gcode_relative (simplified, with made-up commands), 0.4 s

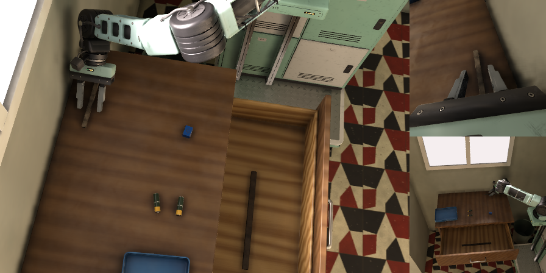R 579 -626 756, 72 -2 -70, -3 -100 0, 44. Camera 1113 -328 1946, -38 2 -92, -13 99 8

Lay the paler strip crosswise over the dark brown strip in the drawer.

G91 G1 X-0.6 Y0.2 Z0.6 A-0.3 B-0.2 C0.0 S0.0
